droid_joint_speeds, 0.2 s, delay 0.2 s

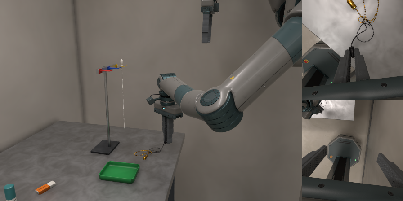R joints 154 9 -142 125 -33 44 -122, 436 -79 479, 0 0 -100, 0 -100 0, 128. L joints 41 28 -59 97 -130 95 -67, 553 149 58, -1 -3 -100, 85 -53 0, 11. Torso joints 925. Camera 324 1029 491, 32 -91 -27, -94 -33 0

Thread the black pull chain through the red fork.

[0.00, 0.00, 0.00, 0.00, 0.00, 0.00, 0.00, 0.00, -0.02, 0.14, 0.62, 0.12, 0.56, 0.06, 0.50, 0.94, 0.001]
